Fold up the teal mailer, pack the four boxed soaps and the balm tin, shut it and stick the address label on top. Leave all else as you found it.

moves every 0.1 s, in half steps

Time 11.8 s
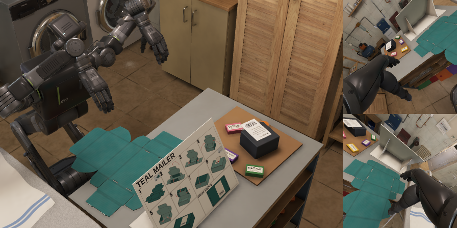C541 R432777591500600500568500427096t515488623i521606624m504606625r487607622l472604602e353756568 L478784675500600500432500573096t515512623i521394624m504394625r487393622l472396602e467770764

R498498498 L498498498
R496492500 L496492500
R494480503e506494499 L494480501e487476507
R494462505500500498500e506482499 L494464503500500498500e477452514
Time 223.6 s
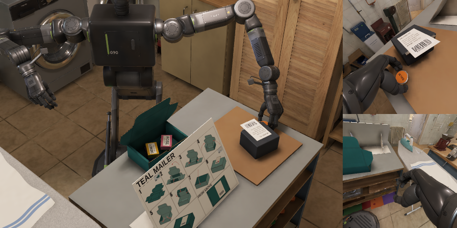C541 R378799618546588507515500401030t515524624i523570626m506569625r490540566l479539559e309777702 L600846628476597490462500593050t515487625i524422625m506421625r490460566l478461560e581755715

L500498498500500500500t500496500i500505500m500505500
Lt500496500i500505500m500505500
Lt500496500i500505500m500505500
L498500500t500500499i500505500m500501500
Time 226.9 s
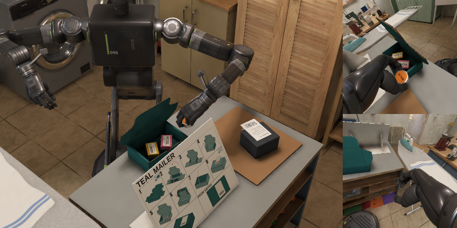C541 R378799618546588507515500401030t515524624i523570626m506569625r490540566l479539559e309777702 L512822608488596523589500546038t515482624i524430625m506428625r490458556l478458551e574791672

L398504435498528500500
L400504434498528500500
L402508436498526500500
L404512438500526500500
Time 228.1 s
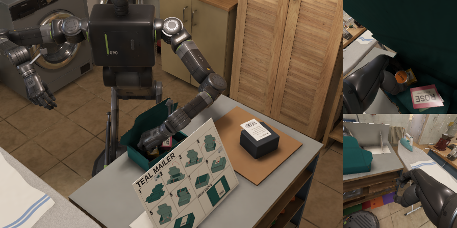C541 R378799618547588507515500401030t515524624i523570626m506569625r490540566l479539559e309777702 L477837589496597526599500517038t515482624i524430625m506428625r490458556l478458551e543804642

hold
hold
L502498502500502500500
Lt500490499i500504500m500505499
L502498502t501500500i500501500m500501500
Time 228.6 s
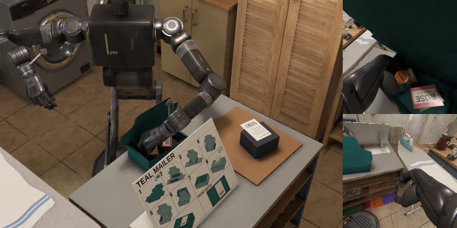C541 R378799618547588507515500401030t515524624i523570626m506569625r490540566l479539559e309777702 L477837589496597526599500516039t515483625i524429626m506428626r490458556l478458551e543804642

Lt500501500i500499500m500499500
Lt500501500i500498500m500498500
Lt500501500i500498500m500498500
Lt500502500i500497500m500497500
Lt500506500i500491500m500493500r500500503l500501503
Lt500504500r500501503
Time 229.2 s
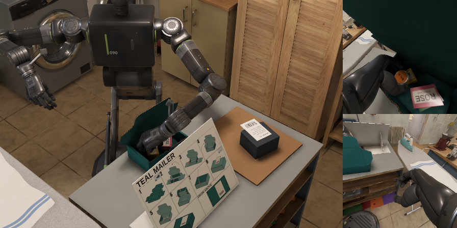C541 R378799618547588507515500401030t515524624i523570626m506569625r490540566l479539559e309777702 L477837589496597526599500516052t515488625i524422626m507421626r490458557l478459552e543804642

Lt500501500r500502507l501502506
Lr500500504
L502500504r500500504l500500503
Ll500500502
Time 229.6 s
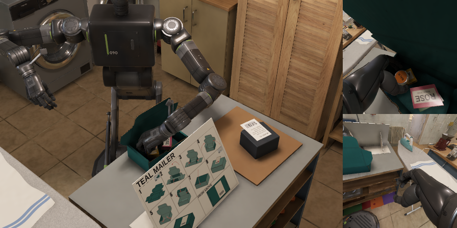C541 R378799618547588507515500401030t515524624i523570626m506569625r490540566l479539559e309777702 L477837589496597526599500516054t515488625i524419626m507419626r490459563l478460557e543804642

Lr500500502
Lr500500502
Ll501500501
Lr500501501
Lr500501501
hold
L502498502
L504498502
L506498503
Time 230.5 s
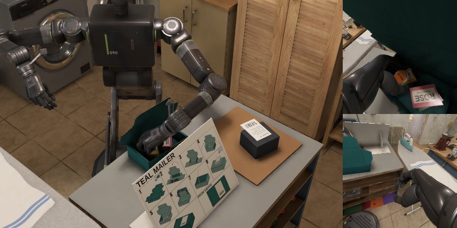C541 R378799618547588507515500401030t515524624i523570626m506569625r490540566l479539559e309777702 L477837589496597526599500516054t515488625i524419626m507419626r490460566l479461559e543804642

hold
hold
hold
L507466493
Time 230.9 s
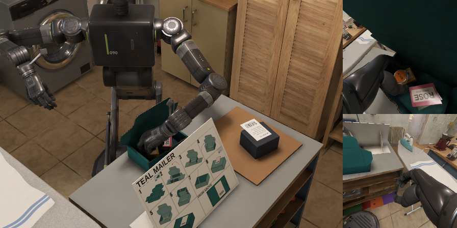C541 R378799618547588507515500401030t515524624i523570626m506569625r490540566l479539559e309777702 L478837589496597526599500516054t515488625i524419626m507419626r490460566l479461559e543804643

L519436488500498500500e507466489
L546418494500490500500e532458501
L571426508500480500500
L589438526502464502500
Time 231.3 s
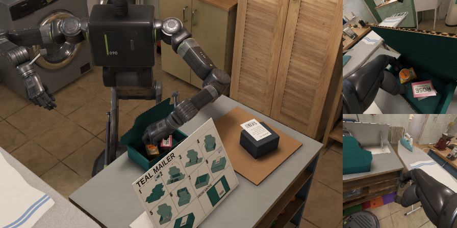C541 R378799618547588507515500401030t515524624i523570626m506569625r490540566l479539559e309777701 L485825588495597525597499522054t515488625i524419626m507419626r490460566l479461559e549797643

L594446538506450503500
L594454544510444505500
L592454542510442505500
L586456541512442505500
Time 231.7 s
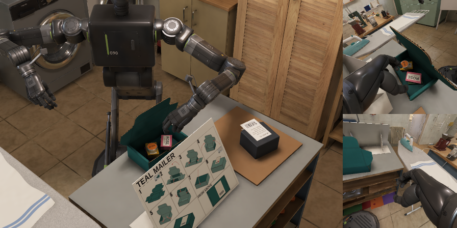C541 R378799618547588507515500401030t515524624i523570626m506569625r490540566l479539559e309777702 L503815596482595526583500556054t515488625i524419626m507419626r490460566l479461559e566793660

L575458536516440505500
L565460531522438504500
L559460529524436502500
L555460527526434502500
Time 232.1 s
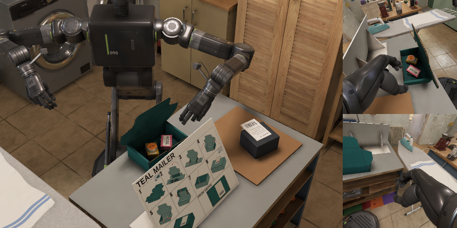C541 R378799618547588507515500401030t515524624i523570626m506569625r490540566l479539559e309777702 L516806603468591528553492585054t515488625i524419626m507419626r490460566l479461559e577785676

L550462526524438502500
L533476515516460503500
hold
L500498500502498500500
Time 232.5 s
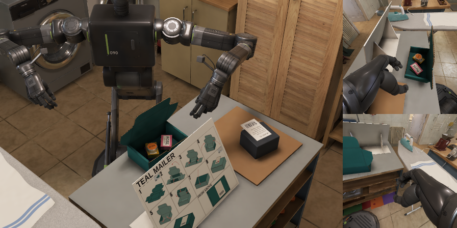C541 R378799618546588507515500401030t515524624i523570626m506569625r490540566l479539559e309777701 L523801606459587527526483595054t515488625i524419626m507419626r490460566l479461559e581779684

hold
hold
B500499503
B501496511
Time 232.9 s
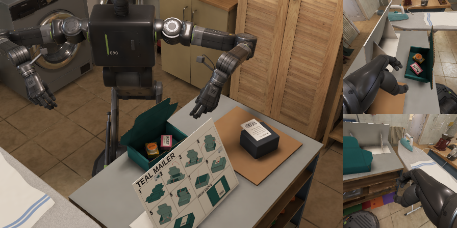C541 R378799618546588507515500401030t515524624i523570626m506569625r490540566l479539559e309777701 L523801606459587527526482595054t515488625i524419626m507419626r490460566l479461559e580779684

B503490522
B505484534
B507479545
B508475555
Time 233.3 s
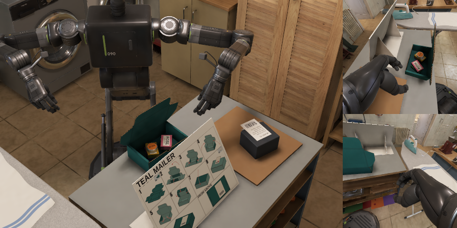C541 R381799611546588511524500403030t515524624i523570626m506569625r490540566l479539559e305777688 L526801612457587524517482597054t515488625i524419626m507419626r490460566l479461559e577779694

B510471564
L500500498 B511468570
B512466577
B513465579
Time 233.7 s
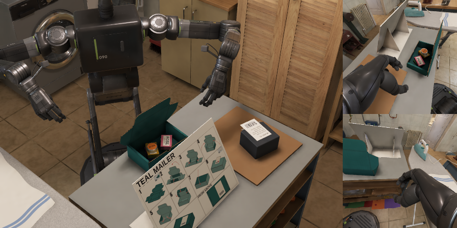C541 R390799596542588520543500410030t515524624i523570626m506569625r490540566l479539559e300777656 L532801626453587515498482598054t515488625i524419626m507419626r490460566l479461559e565779717

B513464581
B514462583
B513463582
B513465578
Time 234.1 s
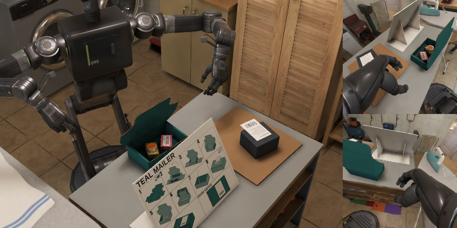C541 R404799581537588530563500422030t515524624i523570626m506569625r490540566l479539559e302777618 L535801643451587503475482595054t515488625i524419626m507419626r490460566l479461559e546779739

B511469571
B510471564
B508475555
B507479545
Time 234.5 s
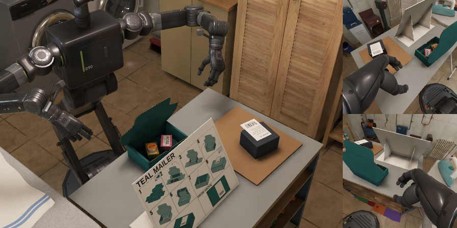C541 R417799571530588536576500435030t515524624i523570626m506569625r490540566l479539559e310777589 L534801657451587494458482589054t515488625i524419626m507419626r490460566l479461559e527779753

B505485535
B503490523
B501495511
hold
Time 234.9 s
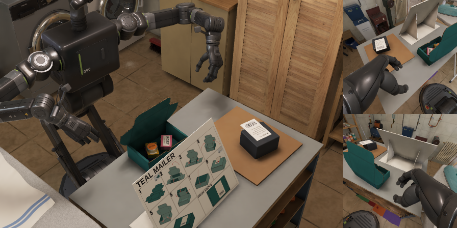C541 R423799568528588538581500441030t515524624i523570626m506569625r490540566l479539559e315778578 L533801662452587490451482585054t515488625i524419626m507419626r490460566l479461559e519779758

hold
hold
hold
hold
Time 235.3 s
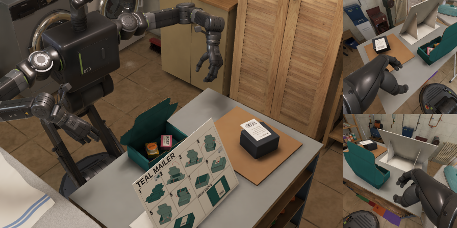C541 R423799568528588538581500441030t515524624i523570626m506569625r490540566l479539559e315777578 L533802662452587490451482585054t515488625i524419626m507419626r490460566l479461559e519779758

R522504498506506505500 L479500466502494502500t500496500i499505500m500505500
R544508498511512513500 L460502433506488503500t500490500i499510500m500511500
R560510499516516517500 L448504412508484505500t500496500i500505500m500505500
R562510497516516517500 L450504412508484505500t500494499i500503499m500503499r500500499
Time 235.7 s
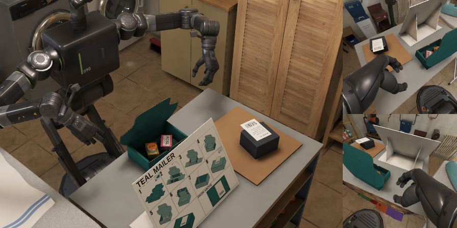C541 R430800568524587542576509436030t515524624i523570626m506569625r490540566l479539559e325782572 L527802652450586490446478582040t516481625i523426626m507427626r490460566l479461559e523784749

R560510499516516517500 L448504412506484505500t499499500i500503500m500503500r501500500
R556508499514516517500 L447502416506484505500t499496500i500505500m500504500r500500501
R554510503514514517500 L445504418506486505500t500496500r500500501
R553514509513512515500 L445508424506488505500t500494499m500503499r500500499
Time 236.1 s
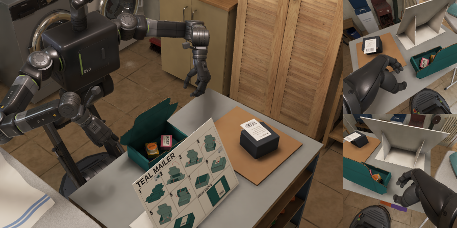C541 R441802568519585549567525430030t515524624i523570626m506569625r490540566l479539559e342786565 L517803635448585489439472574033t515478625i524430625m507430626r490460566l479460559e527788731

R548526526509508509500 L445522441504492504500t500498500m500501500r500500499
R540534541 L444532461
R524532540 L456532482m500499500
R513522529 L471520492
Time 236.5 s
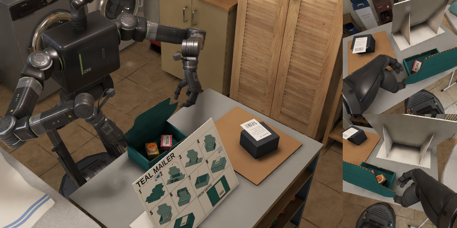C541 R449809574517584552563531429030t515524624i523570626m506569625r490540566l479539559e351789564 L507808625447584489437469571030t515476624i524431625m507431625r490460566l479460559e528792721

L488510499e500500500
hold
L500498500
hold
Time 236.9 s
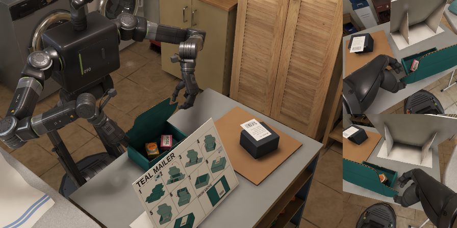C541 R450810576517584552563531429030t515524624i523570626m506569625r490540566l479539559e352790564 L506810625447584489437470571030t515476625i524431625m507431625r490460566l479460559e528792721

hold
R498498502
hold
L498498500
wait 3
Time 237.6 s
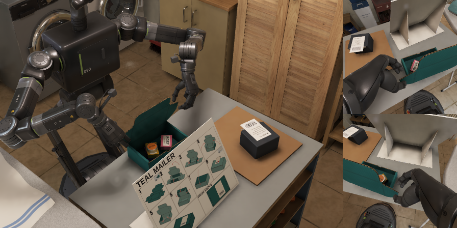C541 R450810576517584552564531429030t515524624i523570626m506569625r490540566l479539559e352790564 L506810625447584489437469571030t515476625i524431625m507431625r490460566l479460559e528792720

R503510512t500505500i500494500m500495500 L488510501t500494500i500505500m500505500
R506522522498500498500 L478522498498498498500
R508532527t500505500i500494500m500495500 L472532496t500495500i500505500m500505500
R508528523t500504500i500494500m500495500 L476528496t500495500i500505500m500505500
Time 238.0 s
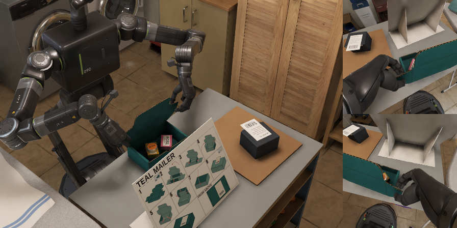C541 R452815579518584551564530429018t515530624i524563626m506563625r490540566l479539559e352792565 L502815624448584488436471571019t515470625i524437625m507436625r490460566l479460559e527794720

R505518516t500504500i500494500m500495500 L484518499t500496500i500505500m500505500
Rt500504500i500494500m500495500 L492506501t500495500i500505500m500505500
Rt500504500i500494500m500495500 Lt500495500i500505500m500505500
Rt500504500i500494500m500495500 Lt500495500i500506500m500505500
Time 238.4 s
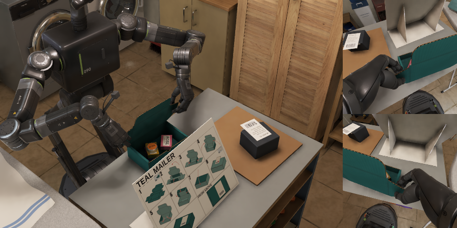C541 R452816580518584551564530429006t515534624i524555626m506557625r490540566l479539559e353793565 L500816624448584488436471571006t515464625i524443626m507443625r490460566l479460559e527795720

Rt500504500i500494499m500495500 Lt500495500i500506500m500505500
R500498500500496498500t500504500m500495500 L500498500498504500500t500494500i500506500m500505500
R504500498501476492500t499504500i500498499m500496500 L502500496492524503500t500496499i500502499m500501499
R508502495505454486500t500506498i499496498m500498498 L503502492486546505500t501486494i498506497m499505497r500500499l500500499
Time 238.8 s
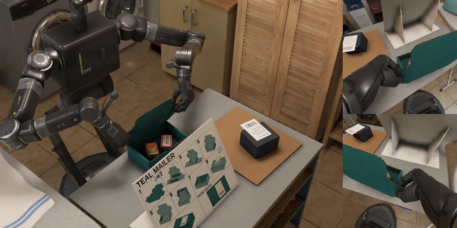C541 R453817580515584553571528436000t515537625i524553626m506552626r490540566l479539559e352794565 L501816623446583491444472578000t515462625i524448626m507447625r490460566l479460559e527796721

R511502493504440482500t502517494i497491497m499494496r500500498l500500498 L505502488485560507500t503475488i497511494m499509494r500500497l500500497
R514502495504436482500t503526488i496485494m499490494r500500497 L505502486483564508500t504470485i496513493m499511494
R516500497504436482500t503528486i496483492m499490494r500500497l501500497 L503500484482564506500i496514492m499509495r500500497l501500498
R516498501504436482500t503529486i495482492m499490495r500500497 L499500484482564506500t503471486i496517492m499511495r500500497l501499498
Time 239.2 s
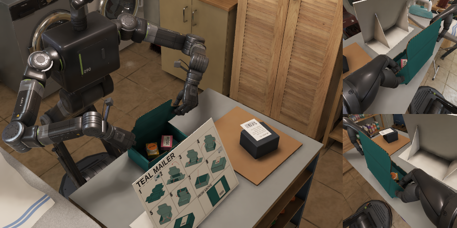C541 R455817579500580560594520473000t515538624i519552625m506549623r490540563l479539557e356797565 L502817621441581506483480597000t515460624i521446626m506450623r490460562l479460556e526799717

R518498502502436482500r500500497l501500498 L494498482484566505500i498518492m499510495l501499498
R519496506503436484500m499492496r500500497l500500498 L490498483484566505500r500500497l500500498
R519496510501434486500r500500497l500500498 L486496483484566503500l500500498
R519494514501434486500e583492503 L484496483486564503500t503470486m499508496r500499497l500500498
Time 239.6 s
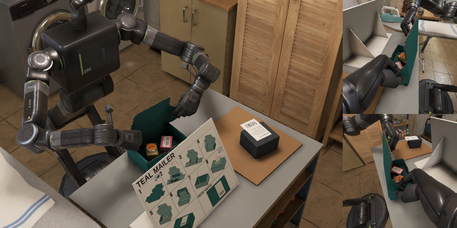C541 R458817579483580557598509516000t516537624i523551626m507549624r490540559l479540554e369800566 L501817618445580523527491596000t515461624i517448625m506451623r490460559l479460553e524801704

R517492517499434486500t502530486i497485493r500501497l500501498 L481496484486564501500
R517492517499434486500 L479496484488566501500t503470486i502517493l500499498
R516492519499434488500 L477496488488566499500r499499499
R514492521499434490500r500501499l500501499 L477494490490566499500t501470486i499516493
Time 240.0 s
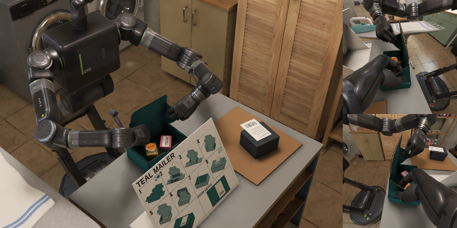C541 R461817582467582546582501557000t515538624i521551625m508549624r490541557l479541552e386797568 L498817615458583538565499576000t517462625i527449625m504450624r490459557l479459551e520799688

R512492523497434490500 L475492492490566499500i494511495r500499499e475460420
R512492525497434490500e582454519 L473494492492568499500e475444424
R512494525499434494500r499501499l500501499e578440519 L475494492494566501500i499515493m501509495r500498499e472432426
R510494521500440496500e574436524 L477494494496562500500e468438429
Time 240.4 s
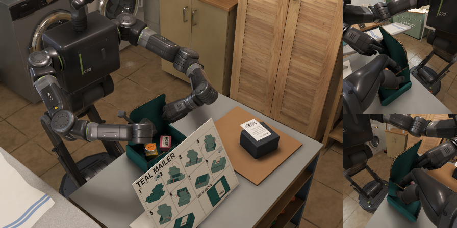C541 R463816585455585529549497587000t515538624i521550625m508550624r490542556l478542551e401789572 L495816614477585548592503539000t516461624i524448625m505449624r490457556l478459551e515789673

R505496514500460498500e552458520 L486496495498540500500t500470486i496514494m501510494e474460452
hold
hold
L498496502
hold
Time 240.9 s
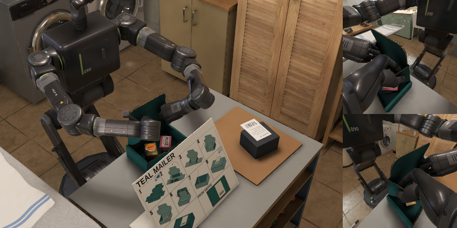C541 R463816586453585523538496592000t515538624i521550625m508550624r490542556l478542551e407784574 L494816613483585550596503527000t516461625i522448626m507449624r490457556l478459551e512784668

hold
R497500492503524506500t501519493i499491496m498494497e483494489 L508500501506476501500t499481493i499509497m499506497e516494519
R496502480505548512500t500503499i500498499m500499499e460498477 L520502502512450503500t500497499i500502499m500501499e530498540
R494504472508564517500t500499500i500501500m500501500e445506473 L528506504516436505500t500501500i500499500m500499500e537508551
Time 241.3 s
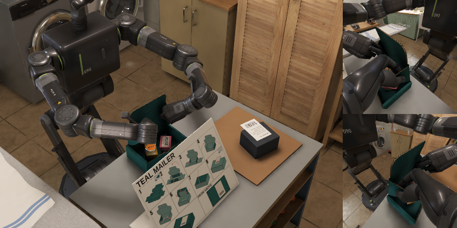C541 R463817584454583531552497586000t515537624i522551625m507550624r490542556l478542551e403784571 L495817613474583550591503542000t516462625i523447626m507449624r490457556l478459551e515784672

R494506476508560517500t500499500i499501500 L524506502518442504500t500501500i499499500m500498500e526514546
R494506480507544515500t500499499i500502500m500502500 L518506498516458505500t500501499i500498500m500498500e514510527
R495502486505526512500t500499499i500503500m501503500 L510504495510476503500t500501499i500497500m500497500
R495502490505516508500t501495499i500508500m501510500r500499502l500499502 L505502494508488503500t500506499i500491500m500492500r500502502l500501501
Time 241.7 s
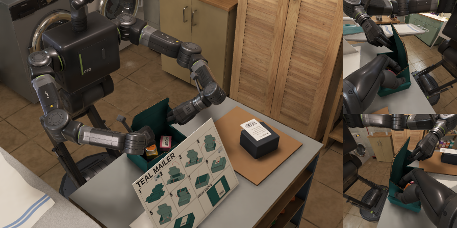C541 R462818581457576549576500565004t514533624i521553625m508552624r490542556l478542551e395786568 L499818613457576548574499567005t516465625i522445626m507446624r490457556l478459551e519786678

R493500489501518506500t501489500i501513501m501514501r500499504 L508500495506488501500t499512499i500487500m500487501r500501504l500501503
R483496487492532501500t501482500i501514501m499516501l501498505 L511494507499472492500t499518499i501484500m500483501r500503504l501503504
R473488484484550495500t500486500i502514500m499513501r500499506l501497504 L518488521493452485500t499516499i501488500m499487501r500501505l501501505
R475488484486562499500t500496500m498508500l501499505 L520488522495438486500t500505500m499492500r500500504
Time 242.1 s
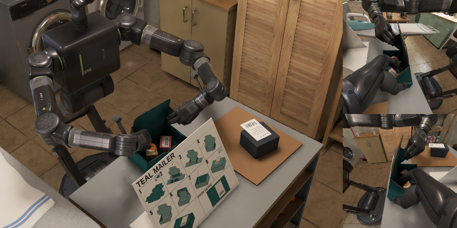C541 R460818578468578554588503548037t515517624i523569626m508570625r490541561l478540556e383787564 L501817613452578540560496580039t515482624i523428626m507429625r490460561l479461555e523786687

R487494485496570504500r500499505l501500504 L517494515504430496500r500500504l500500502
R494500482505572508500t500503500r500500502l500500502 L518498504508426503500t500497501m500499500l500500502
R494500478509574507500r500500502l500500501 L522500502509424507500r500500502
R490498481509576507500 L521500506507424507500t500499500r500500502l500500502
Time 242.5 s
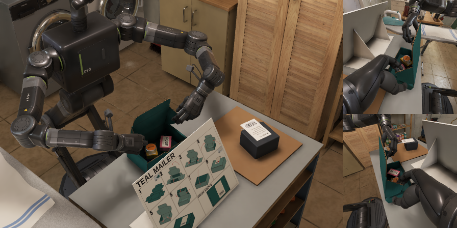C541 R459817574493577563600508501040t516519624i523574626m506574625r490540565l478539559e364787562 L505817614438577516515492599041t515482624i523426626m506426625r490460565l479461558e528787706

R487500485508578505500 L519500510507424507500t500499500
R483502487508578503500 L515502515505422508500
R481504488508578501500 L516504517503422508500
R481506490506576499500 L514506517499424506500
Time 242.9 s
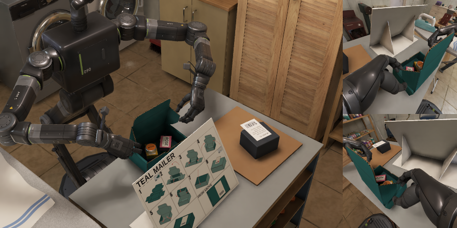C541 R458818571525574563586512451040t516519624i523574626m506574625r490540566l478539559e346785564 L508818615435574484464488592040t515481624i523426626m506426625r490460566l479461560e529785724

R481508494506572497500 L510508517499428506500
R482510498504564498500 L506510518498436504500
R484512497502556498500 L505510516498444502500
R491506467500536498500 L534504503498464500500e497496512
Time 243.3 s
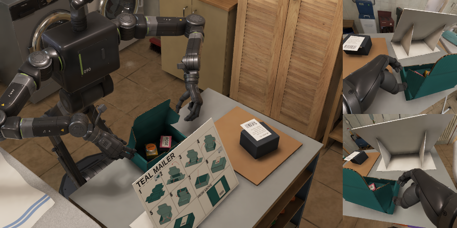C541 R455820570551572547557513419040t516519624i523574626m506574625r490540566l478539559e337783567 L510820617446572456428488568040t515481624i523426626m506426625r490460566l479461560e528784734

R498496428500518498500 L571496490e502490498
R502492428 L571492486500496500500
R503496464 L536496493
hold
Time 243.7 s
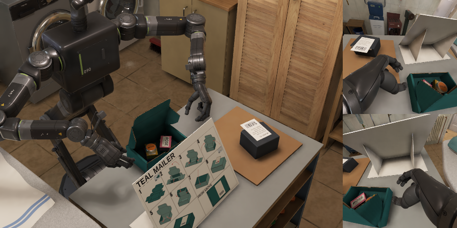C541 R456819558555571543551512415040t516519624i523574626m506574625r490540566l478539559e337783567 L521819615449571452423488563040t515481624i523426626m506426625r490460566l479461560e528782733

hold
hold
hold
R498500500 L500500500
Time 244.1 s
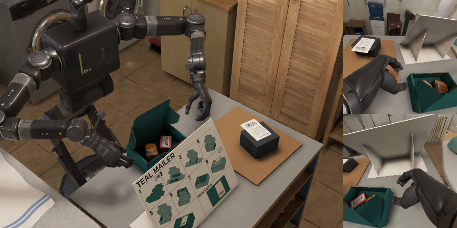C541 R455819559555571543551512415040t516519624i523574626m506574625r490540566l478539559e337783567 L521819615449572452423488563040t515481624i523426626m506426625r490460566l479461560e528782733

R500500500 L500500498
R500500500 L500500500
hold
hold
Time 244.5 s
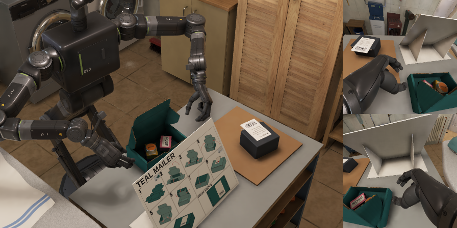C541 R456819558555571543551512415040t516519624i523574626m506574625r490540566l478539559e337783567 L521819615449572452423488563040t515481624i523426626m506426625r490460566l479461560e528782733

R498498502
hold
R497496506506504501500t499496500i500505500m500505500 L494496503503494506500t500504500i501496499m500496500
R492490519522518500500t499495500 L483490510504482522500t500505500i501495499m500495500
R489482531538530501500t500496500i500504500 L471482515507472538500
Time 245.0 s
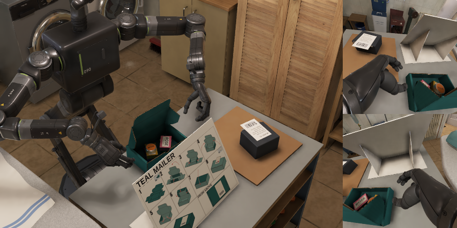C541 R455818561558567545544520413048t515515624i524578626m506578625r490540566l478539559e337783567 L519818616447568449420480557048t515484624i524422625m506422625r490460566l479461560e528782734

R485480537546534500500 L468480519508466545500i500498500
R485480537546534500500 L466480519508466545500
R483482538548536500500 L466482519508466547500
R485482537548536502500 L466482519508466545500
